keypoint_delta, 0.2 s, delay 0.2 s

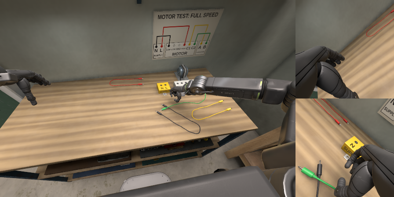R 157 508 423, -17 98 -11, -40 3 91, 13, tips 14 21 90, 14 57 91, 5 36 62, -8 34 55, -18 33 50. L -395 287 271, 0 100 0, 15 0 -99, 81, tips 13 10 103, 18 -89 104, 3 -90 105, -11 -90 102, -24 -88 86. Base. Head -9 50. Camera 573, 0 77 64, 100 0 0

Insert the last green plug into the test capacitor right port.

R506544487457485482451483490t500500500i500500500m500500499r500500500l501500499 L500500500 B500500500 E500500
